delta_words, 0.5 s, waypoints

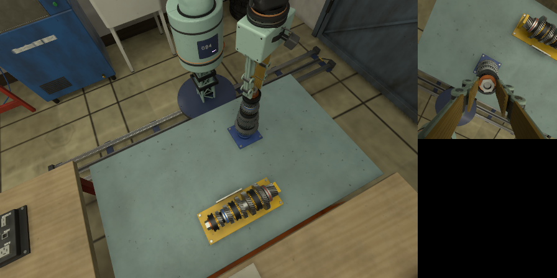R 108 538 449, 0 100 0, -68 0 -73, 42. Camera 1618, -7 90 44, 100 7 0

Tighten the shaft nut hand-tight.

R right 0 ccw 47
